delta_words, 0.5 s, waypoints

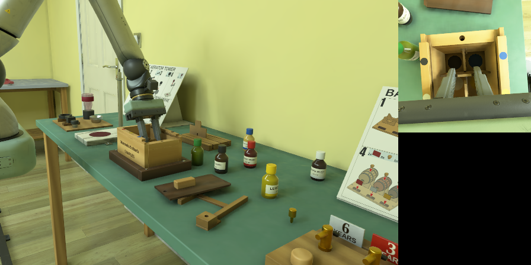R -130 255 892, 25 91 -33, -79 0 -61, 31. Camera 332, 1 24 97, 100 -3 0

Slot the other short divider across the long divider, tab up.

R up 9 tipaway 0 open 15
